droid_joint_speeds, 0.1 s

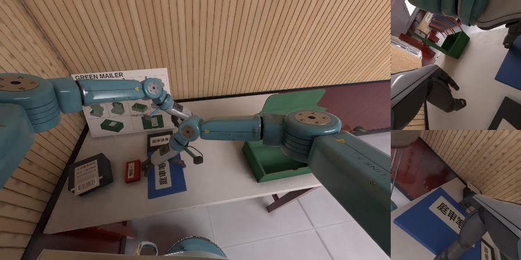R joints 82 3 -101 79 -77 43 139, 384 130 848, -3 3 -100, -28 96 4, 96, tips 16 -24 116, 21 117 118, 4 117 119. L joints 96 25 -111 70 -51 41 110, 572 76 891, 17 -1 -99, 3 100 0, 15, tips 15 -26 125, 16 -68 126, 6 -43 75. Torso joints 303. Base. Head 3 49. Camera 148 4 1356, 66 3 -75, 5 -100 0

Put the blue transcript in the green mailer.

[0.16, 0.27, 0.08, 0.30, -0.05, -0.31, 0.62, 0.00, 0.000, 0.000, 0.000, 0.000, 0.000, 0.000, 0.000, 0.000, 0.000, 0.00, 0.00, 0.00, 0.00, 0.00, 0.00, 0.00, 0.85, 0.000, 0.000, 0.000, 0.000, 0.000, 0.000, 0.000, 0.000, 0.000, 0.000, 0.000, 0.000, 0.00, 0.00, 0.00]
